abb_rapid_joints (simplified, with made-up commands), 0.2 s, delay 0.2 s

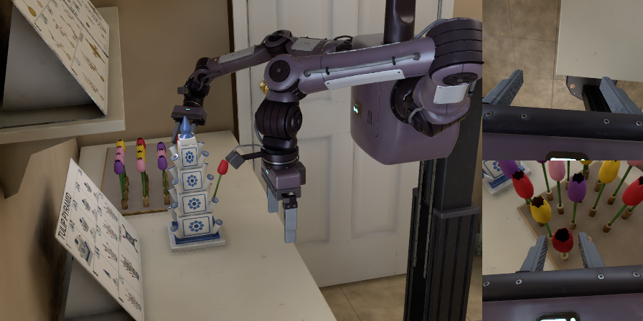R joints 91 67 -120 44 -43 65 -147, 547 -545 148, 41 61 -68, 83 -56 0, 44. L joints -25 130 29 109 -74 33 133, 445 333 298, 0 0 -100, 0 -100 0, 110. Torso joints 770. Base. Camera 703 1285 852, -18 -90 -40, -98 21 -5
T_ROB_R: MoveAbsJ [91.0,67.4,-119.8,43.9,-43.5,64.8,-146.8], v10, fine, tool0;
T_ROB_R: g_MoveTo 44.0;
T_ROB_L: MoveAbsJ [-25.1,130.3,28.7,109.2,-74.0,32.7,132.7], v10, fine, tool0;
T_ROB_L: g_MoveTo 110.0;
Set_torso [770.5];
Set_base [0.0,0.0,0.0];

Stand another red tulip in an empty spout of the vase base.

T_ROB_R: MoveAbsJ [89.9,67.4,-118.8,44.1,-42.6,64.2,-146.3], v30, fine, tool0;
T_ROB_R: g_MoveTo 26.5;
